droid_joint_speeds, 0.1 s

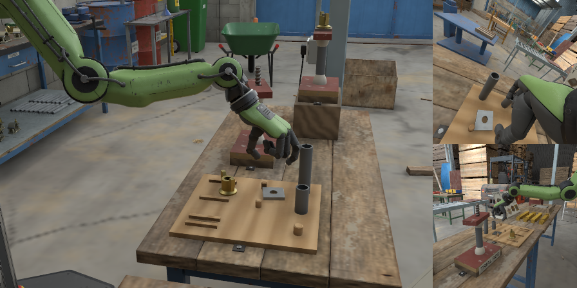R joints 25 23 70 -65 42, 604 -402 99, 5 5 -100, 71 -70 0, 40, tips 15 9 116, 15 84 116, 6 44 75, -10 41 65. Torso joints 810. Base. Camera 194 -1274 530, 28 88 -38, 95 -31 -1

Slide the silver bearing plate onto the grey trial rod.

[0.04, -0.07, -0.33, 0.35, -0.16, 0.59, 0.000, 0.000, 0.000, 0.000, 0.000, 0.000, 0.000, 0.000, 0.000, 0.000, 0.000, 0.000, 0.000, 0.000, 0.000, 0.00]
